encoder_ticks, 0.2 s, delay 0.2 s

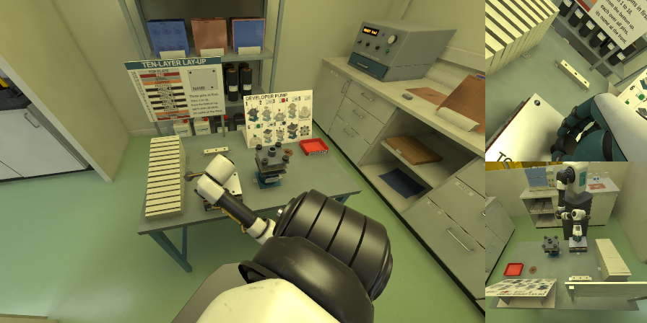R joints -2 16 122 -10 -91 39, 396 -357 128, 0 -4 -100, 79 -61 3, 20, tips 16 30 124, 21 62 125, 3 67 126, -13 59 122, -28 61 109. Torso joints 442. Base. Head -52 46. Camera 41 -68 706, 43 -55 -72, -78 -62 0
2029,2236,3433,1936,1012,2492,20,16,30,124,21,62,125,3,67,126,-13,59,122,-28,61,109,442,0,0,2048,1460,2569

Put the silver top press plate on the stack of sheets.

2038,2228,3425,1929,1011,2485,5,19,62,109,20,42,117,5,50,118,-13,59,122,-28,61,109,442,0,0,2048,1461,2569
